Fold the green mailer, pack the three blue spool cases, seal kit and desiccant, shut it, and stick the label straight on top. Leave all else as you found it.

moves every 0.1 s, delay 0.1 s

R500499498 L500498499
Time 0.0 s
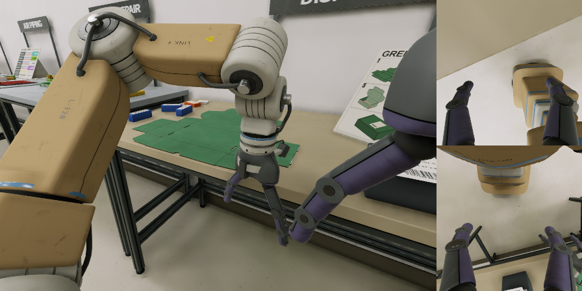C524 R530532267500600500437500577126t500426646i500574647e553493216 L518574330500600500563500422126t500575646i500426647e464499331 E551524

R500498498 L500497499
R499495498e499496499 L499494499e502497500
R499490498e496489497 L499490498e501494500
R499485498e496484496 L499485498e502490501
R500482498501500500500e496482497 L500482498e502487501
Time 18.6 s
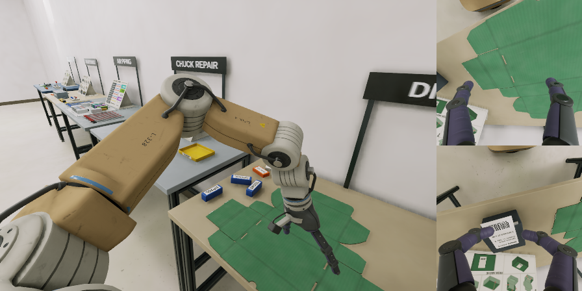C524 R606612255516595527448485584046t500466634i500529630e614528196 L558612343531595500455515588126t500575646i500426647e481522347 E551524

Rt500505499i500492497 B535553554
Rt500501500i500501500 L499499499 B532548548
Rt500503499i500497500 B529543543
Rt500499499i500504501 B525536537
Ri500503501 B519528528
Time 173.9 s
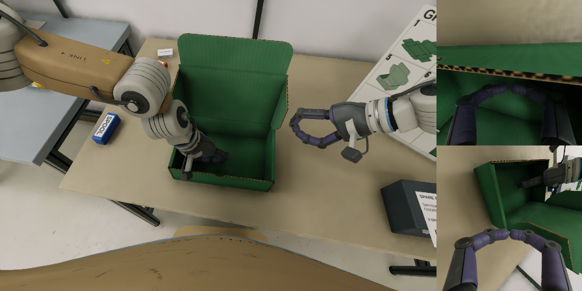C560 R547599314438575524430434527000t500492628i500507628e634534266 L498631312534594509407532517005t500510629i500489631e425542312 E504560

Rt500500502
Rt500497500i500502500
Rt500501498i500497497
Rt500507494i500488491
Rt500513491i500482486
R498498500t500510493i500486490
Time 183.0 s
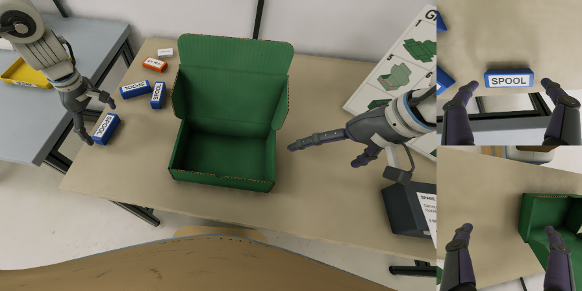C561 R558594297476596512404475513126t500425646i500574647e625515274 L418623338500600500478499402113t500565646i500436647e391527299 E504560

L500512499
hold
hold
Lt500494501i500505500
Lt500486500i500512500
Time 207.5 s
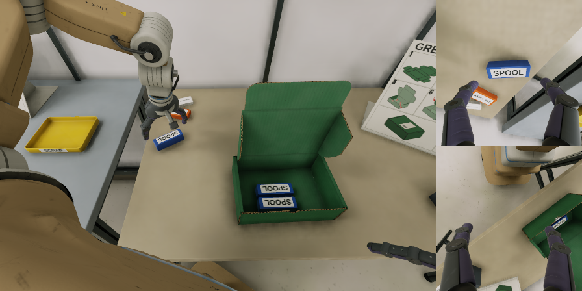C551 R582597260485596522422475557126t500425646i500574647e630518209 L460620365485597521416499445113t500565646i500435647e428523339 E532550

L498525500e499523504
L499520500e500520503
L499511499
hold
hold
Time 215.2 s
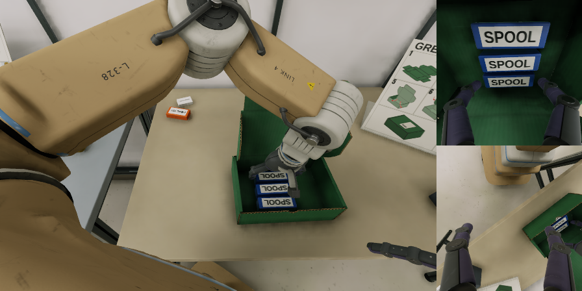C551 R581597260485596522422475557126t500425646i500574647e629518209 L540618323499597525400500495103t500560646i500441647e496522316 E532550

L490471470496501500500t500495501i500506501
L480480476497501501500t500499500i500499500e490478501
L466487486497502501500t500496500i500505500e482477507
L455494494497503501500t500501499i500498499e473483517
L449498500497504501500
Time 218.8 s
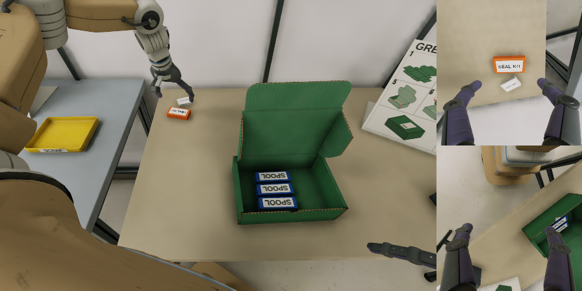C551 R582597260485596522422475557126t500425646i500574647e630518208 L464612399506597525402500522100t500559646i500441647e429526339 E532550

hold
L500515499
L500531501
L500535502
L500530501
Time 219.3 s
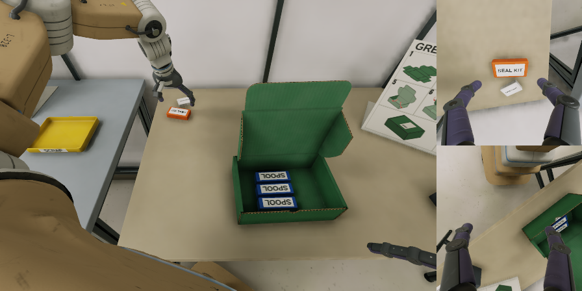C551 R582597260485596522422475557126t500425646i500574647e630518208 L464620400506597525402500522100t500559646i500441647e432533341 E532550

L499525500
L500519499
L501511499
hold
hold
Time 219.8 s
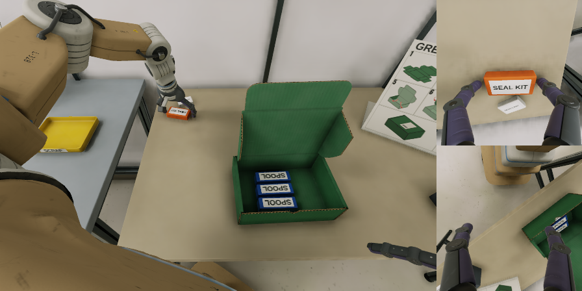C551 R582597260485596522422475557126t500425646i500574647e630518208 L464631400506597525402500522101t500559646i500441647e434538341 E532550

Lt500493500i500506500
Lt500487500i500512500
Li500512500
Li500512500
Lt500506500i500501500
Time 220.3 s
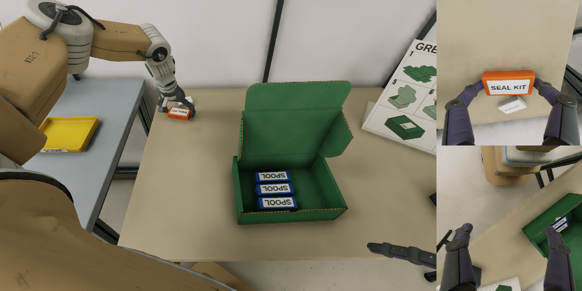C551 R582597260485596522422475557126t500425646i500574647e630518208 L464631400506597525402500522082t500549646i500450646e433538341 E532550

Lt500500501i500511500
Lt500490500i500521499
Lt500480499i500531496
hold
Lt500479498i500530495
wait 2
L499476498
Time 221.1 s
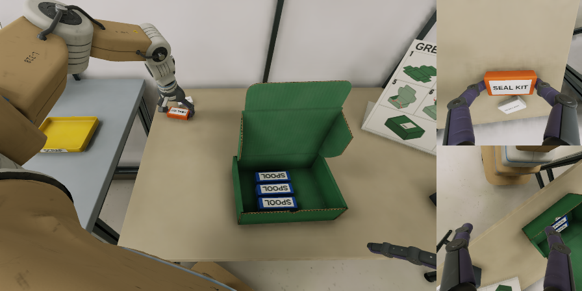C551 R582597260485596522422475557126t500425646i500574647e630518208 L464631400506597525402500522078t500549646i500455646e433538341 E532550

L499454497
L501445494
L503451488e495473496
L507462479e494475495
L511475469499499501500e494485496
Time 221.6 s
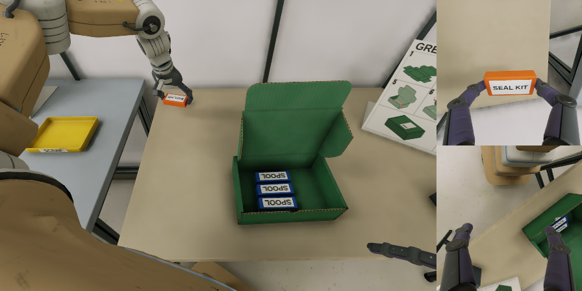C551 R582597260485596522422475557126t500425646i500574647e630518208 L465610397506596526402500522078t500549646i500455646e427525339 E532550

L516486459499498501500e495491497
L519495452499498501500
L522498448499498501500
L522499447499498501500
L522499448499498501500
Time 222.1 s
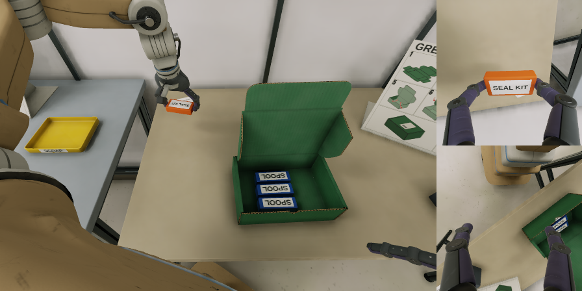C551 R582597260485596522422475557126t500425646i500574647e630518209 L474606374504597526402499519078t500549646i500455646e426522338 E532550

L522499449499498501500e524485501
L521499449498498501500e530482500
L521498448498498501500e536480498
L522499448499498501500e540484498
L521500448499498501500e544487496
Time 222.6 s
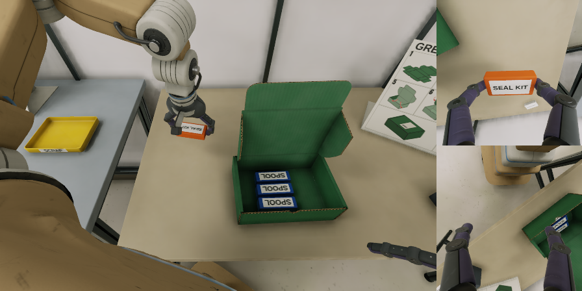C551 R582597260485596522422475557126t500425646i500574647e630518209 L486606347501597525401497515078t500549646i500455646e441513337 E532550

L521500448498498501500e548484491
L522499448498498501500e552484486
L525499452499497500500e552491484
L529499458500495499500e550496482
L536499466500493499500
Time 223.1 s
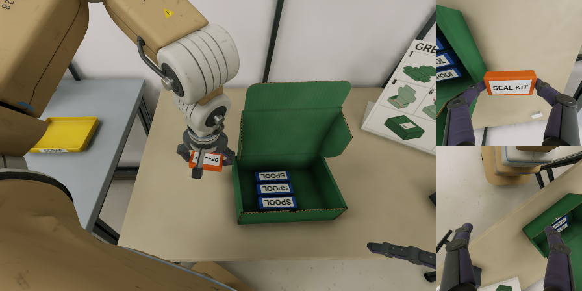C551 R582597261485596522422475557126t500425646i500574647e629518209 L498606322498597525401496510078t500549646i500455646e469507330 E532550

L542499474501492498500
L547499483501492497500
L550498489501494497500
L551498494500496498500
L550499497500498498500e529508476
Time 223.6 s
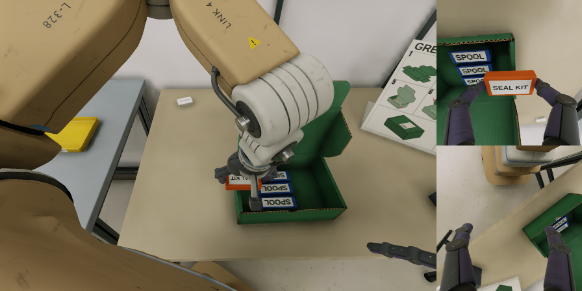C551 R582597261485596522422475557126t500425646i500574647e629518209 L522606311497597526400498497078t500549646i500455646e490510317 E532550

L543506499e526511478
L535513500
L521522501e516527494
L509527501e510532502
L501528501e506529504
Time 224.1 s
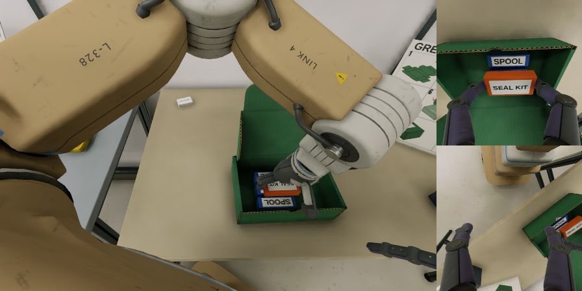C551 R581597261485596522422475557126t500425646i500574647e629518209 L541614310498597526400499495078t500549646i500455646e500521311 E532550

L499525500501500499500t500485499i500523497
L499515500t500495500i500508500
Lt500501500i500499500
Lt500503500i500497500
Lt500504500i500495500
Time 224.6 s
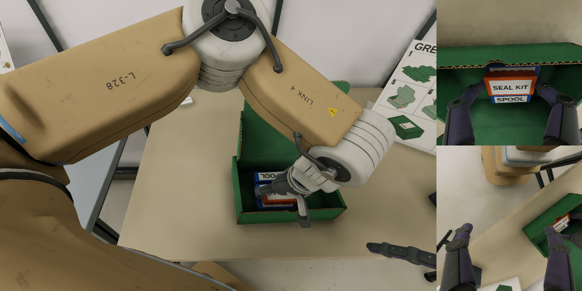C551 R581597261485596522422475557126t500425646i500574647e629518209 L541623311498596526400500495082t500551646i500453647e501527311 E532550

L498498500t500505500i500493500
Lt500502500
Lt500499500i500497500
hold
Lt500499500
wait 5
L498499500
L497499500
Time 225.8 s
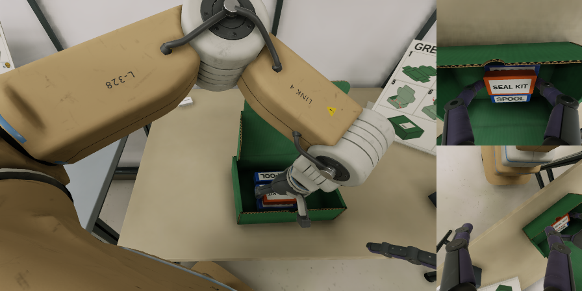C551 R581597261485596522422475557126t500425646i500574647e629518209 L541623311498596526400500495091t500554646i500446647e501527311 E532550

L496499500
L497499500
hold
hold
L497478499498500500500
L493460499497500500500t500495500i500505500e488466503
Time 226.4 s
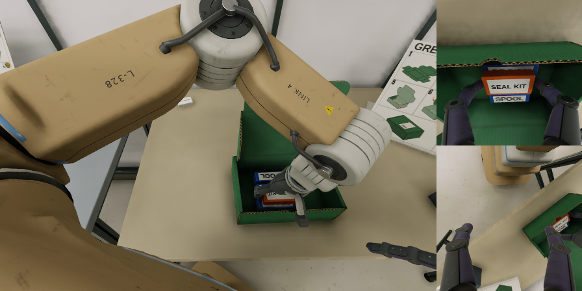C551 R581598261485596522422475557126t500425646i500574647e629518209 L540622311498597526400500495091t500554646i500446647e500524312 E532550

L482461499497500500500e483464506
L470472499497500501500i500505500e478472512
L459484500498500502500t500498500i500504500e476477514
L450493500500500503500e476482514
L445498501501500503500t500498500e475489516
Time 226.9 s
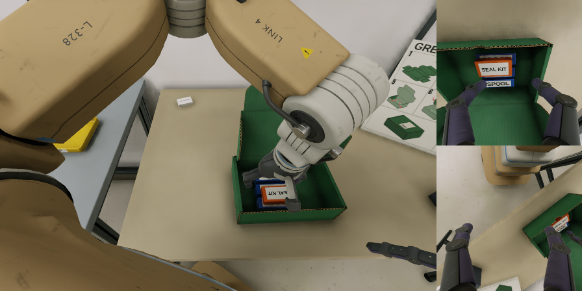C551 R581597261485596522422474557126t500425646i500574647e629518209 L527607311498597522400499495080t500549646i500452647e488509318 E532550

L444499503502500503500t500501500i500503500e475493516
L446499509503499504500t500494500i500512500
L450499515504499505500t500498500i500504500
L456500524505498505500i500497500
L464500533506497504500i500494500
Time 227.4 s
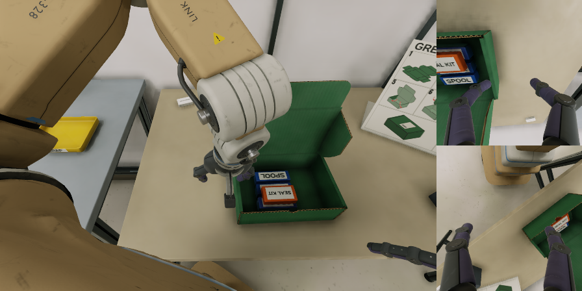C551 R582597261485596522422474557126t500425646i500574647e629518209 L500607316492596528400494495069t500545646i500460647e476506326 E532550

L472499542506496502500
L479498547505496501500e469501514
L484498550504496500500e469502512
L486498551504496500500e471504511
L486498551504496499500
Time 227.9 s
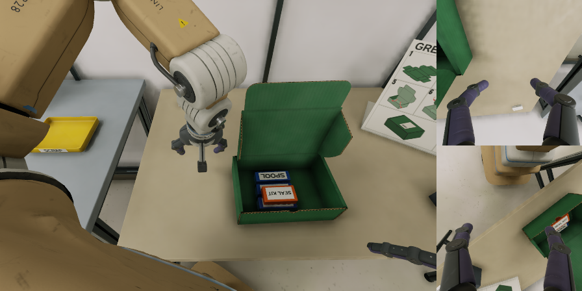C551 R582597260485596522422475557126t500425646i500574647e630518209 L488607340488593535401492487075t500546646i500454647e459508333 E532550

L486498551504496499500
L486498552504496499500
L487498552504496499500
L487498551504496499500
L487497552505496499500e489514506
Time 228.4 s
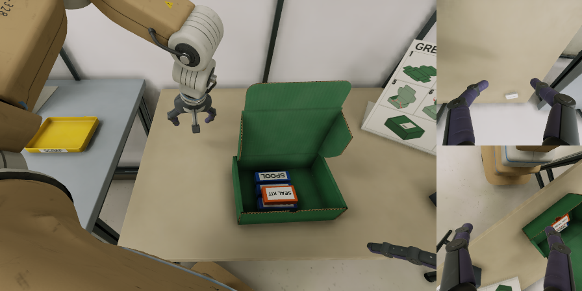C551 R582597260485596522422475557126t500425646i500574647e630518209 L481607368486591539402494479075t500546646i500454647e447512337 E532550

L488497551505497499500e491519507
L487498552505496499500e494521507
L487498552504496499500e499522506
L488498551504496499500e506522505
L489499549505497499500e510522504
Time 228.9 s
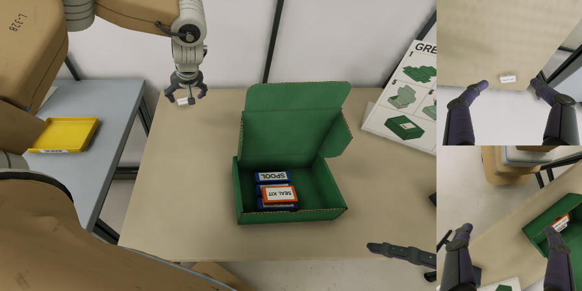C551 R582597260485596522422475557126t500425646i500574647e630518208 L474606396484589543404496471075t500546646i500454647e445522340 E532550

L490502545505497499500e517526504
L492512535504497499500e519527502
Re500501501 L495520523503498499500e518529501
L499514511
L501504502
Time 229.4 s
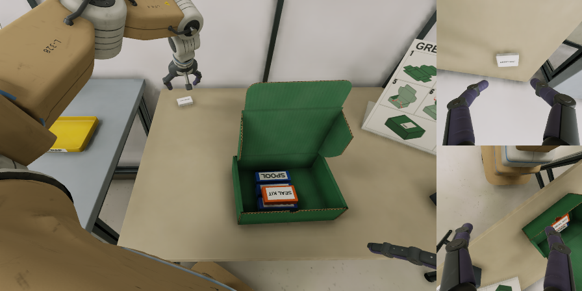C551 R582597260485596522422475557126t500425646i500574647e630518208 L469612416482587546406499466075t500546646i500454647e452534341 E532550

hold
hold
hold
hold
L501499497
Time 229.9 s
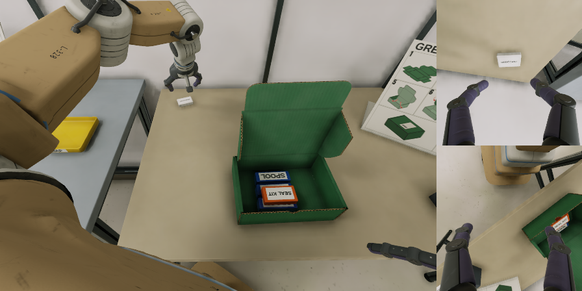C551 R582597260485596522422475557126t500425646i500574647e630518208 L470613416483587547406500466075t500546646i500454647e452535341 E532550

hold
hold
hold
L498514501500499500500
L496530504
L496534505
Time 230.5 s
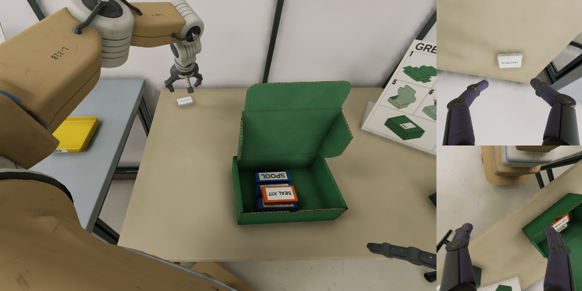C551 R582597260485596522422475557126t500425646i500574647e630518209 L469617417482587546406500465075t500546646i500454647e455540341 E532550

L497528504
L497523502
L498519500
L499510499501500500500
L500502498
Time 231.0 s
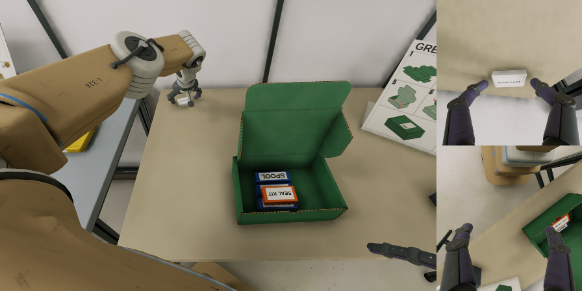C551 R582597260485596522422475557126t500425646i500574647e630518208 L468631419482587546406499465075t500546646i500454647e464553337 E532550

hold
Lt500494500i500506500
Lt500488500i500512500
Lt500488500i500512500
Lt500488500i500512500
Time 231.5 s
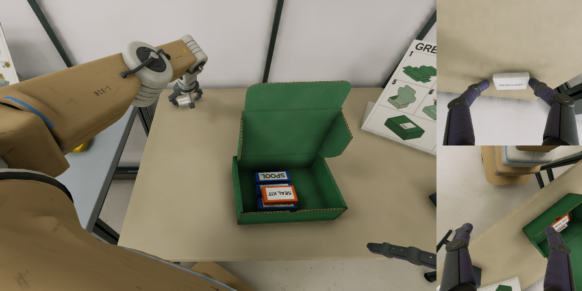C551 R582597260485596522422475557126t500425646i500574647e629518209 L469631420483586547406500465061t500538646i500460646e465553337 E532550

Lt500496500i500501500
Lt500494499i500510499
Lt500487497i500521496
Lt500483495i500529493
hold
Lt500482495i500530492
Li500529493
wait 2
L495483494499499500500
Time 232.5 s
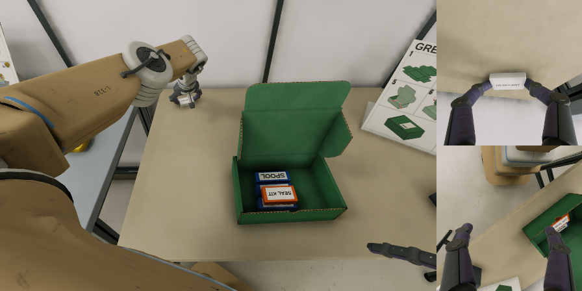C551 R582597260485596522422475557126t500425646i500574647e629518208 L469632420483586547406500465054t500533646i500463646e465553337 E532550

L495466493
L497456493500500500500
L499455491
L500457491
L501460492
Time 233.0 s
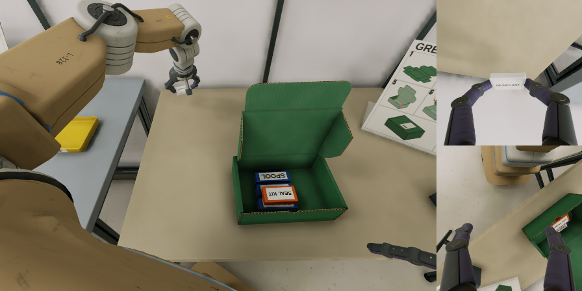C551 R582597260485596522422475557126t500425646i500574647e630518208 L468612417482586547406500465054t500534646i500463646e452536341 E532550

L500474495
hold
hold
hold
hold
hold
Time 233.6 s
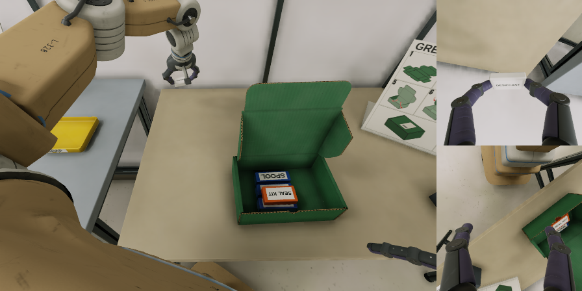C551 R582597260485596522422475557126t500425646i500574647e630518208 L468606416482587546406500465054t500534646i500463646e451532341 E532550

L499497497
hold
hold
hold
B500497504
B499487514
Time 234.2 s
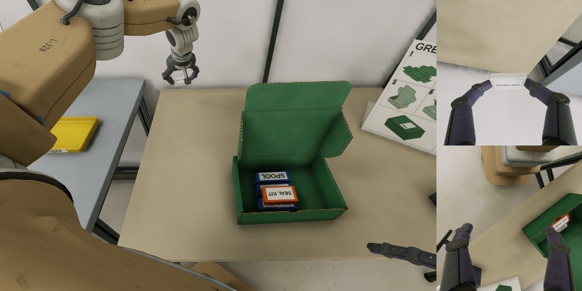C551 R582597260485596522422475557126t500425646i500574647e630518208 L468606416482587546406500465054t500534646i500463646e451532341 E532550

B499472529
B500459543
B500448555
B500442561
B501441563
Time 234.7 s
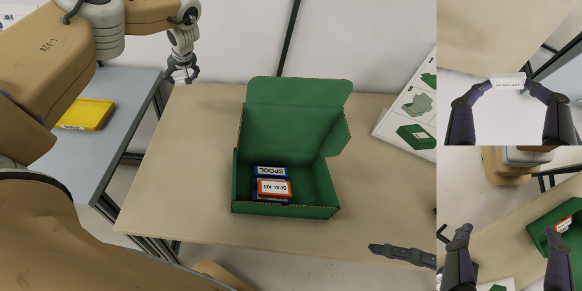C551 R582597260485596522422475557126t500425646i500574647e630519208 L469605416482587547406500465054t500534646i500463646e451532341 E532550

B501442562
B500448556
B499457545
B499471530
B500485515
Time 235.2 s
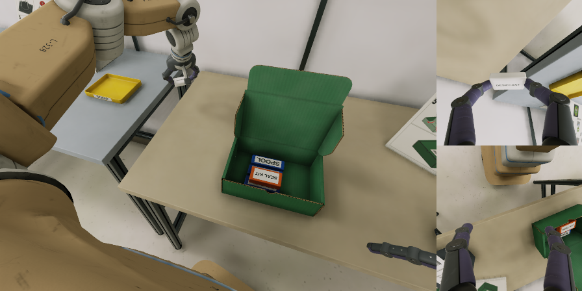C551 R581597261484596522422474557126t500425646i500574647e629518209 L468605416482587547406500465054t500534646i500463646e450532342 E532550

hold
hold
hold
hold
hold
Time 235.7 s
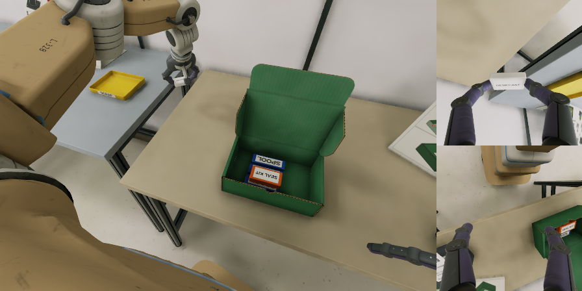C551 R582597260485596522422475557126t500425646i500574647e630518208 L468606416482587547406500465054t500534646i500463646e451532341 E532550

hold
hold
E499500
E485498
E459496
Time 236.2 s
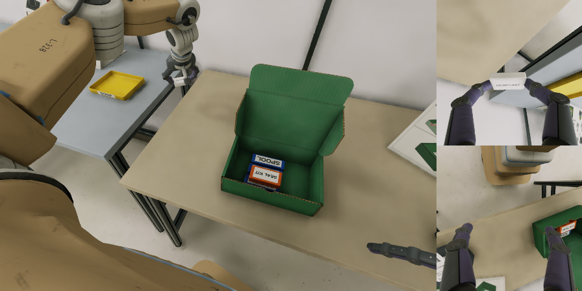C551 R581597261484596522421475556126t500425646i500574647e630518210 L466606416482587546407500463054t500534646i500463646e449532340 E532550

E429494
E411493
E414493
L500498498 E439495
hold
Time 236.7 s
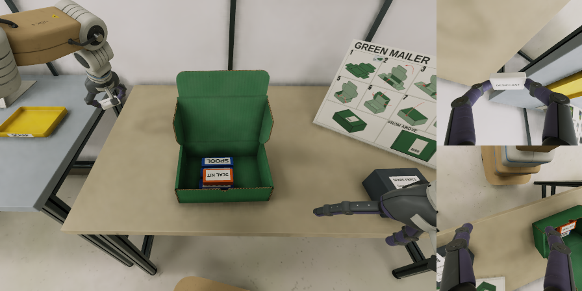C549 R563598289477596514406475521126t500425646i500574647e628519260 L398606387465587536428500431054t500534646i500463646e411532311 E509548

hold
hold
hold
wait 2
R498499509503496499500t500503500i500497500 L516500482500504500500
R496498519505493498500t500512500i500488500 L532501467500508500500
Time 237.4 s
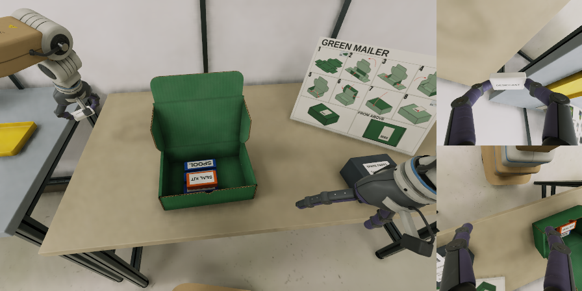C549 R560598292477596513405475516126t500426646i500574647e626519267 L391606382464587534431500428054t500534646i500463646e404532306 E507548

R495498523506492497500 L538499462501510499500
R495498524506491497500t500510499i500491499 L540500461500510499500e486490491
R495499524507491498500t500507500i500491499 L540501461499510499500e496484495
R496499524507491498500t500506500i500490499 L540502460499510499500e502483498
R496498524507491498500t500505500i500489500 L539502461499510499500e507486501
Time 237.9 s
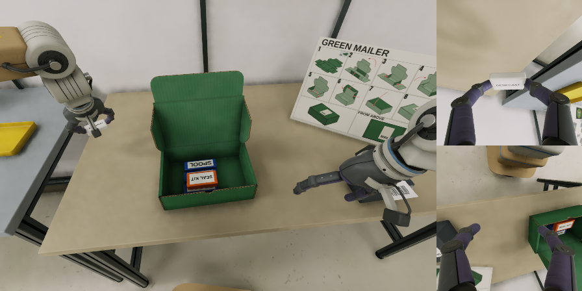C549 R558598306478596520402478498099t500441646i500557647e621519272 L412607362471586541419501442054t500534646i500463646e396525301 E507548

R495498523506491498500t500506500i500488500 L538502461499510499500e511487503
R495498524507492497500t500507500i500488500 L539501461499510499500e518485505
R495498523507492497500t500508500i500488500 L539501462499510500500e523487508
R496498521507492498500t500508500i500488500 L540502464499510500500e530488510
R496498519508493499500t500508500i500488500 L542501466499510500500e537485510
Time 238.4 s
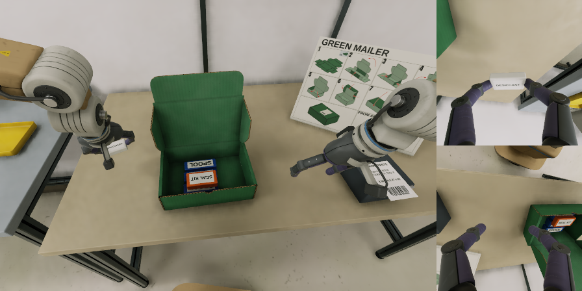C549 R555597319479594527403484480071t500452646i500540647e616520277 L432609343480586546409501458054t500534646i500463646e406518304 E507548

R496498513509495500500t500507500i500488500 L544500472499511500500e540491510
R495498507510496501500t500507500i500489500 L548499478499512500500e546489507
R496498503510496502500t500511500i500495500 L551499486499511500500e550489504
R496498500510497503500t500512500i500496500 L551497494499509500500e545495502
R495497500511498503500t500512500 L553495501500507500500e541499501
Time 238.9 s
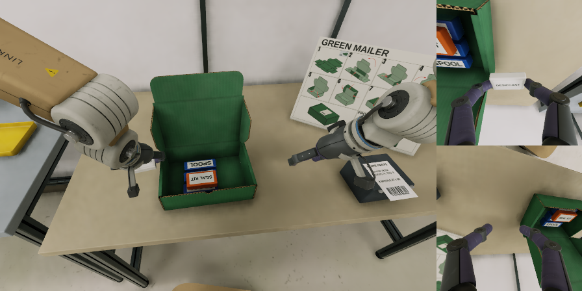C549 R553597325475588539406487469043t500466646i500525647e618522276 L457609332488587548403500476054t500534646i500463646e430512307 E507548

R495497500512498503500t500503499i500492498 L552495506500506500500e539502499
R495498500511497503500t500504500i500499500 L548496510500504500500e535504498
R495498500511497503500i500501500 L545498512500504500500
R495498500511498503500 L533505516
R495498500511498503500 L522513520501502499500
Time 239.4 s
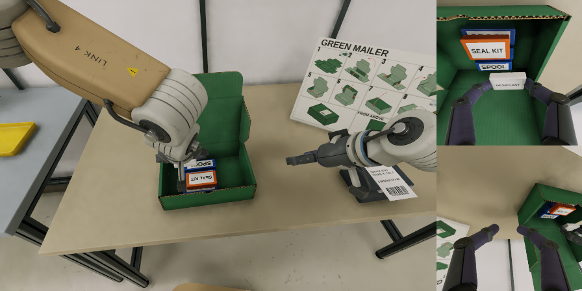C549 R550597326469577555408490462031t500475646i500522646e623528273 L483609337492587549401499485054t500534646i500463646e449515306 E507548

R494498500511497503500 L509521520
R494498500511497503500 L500526516
R494498500511498503500 L497526509
R494498500510498503500 L497523503t500487497i500523495
R495497500511497503500 L498514500t500495499i500508499
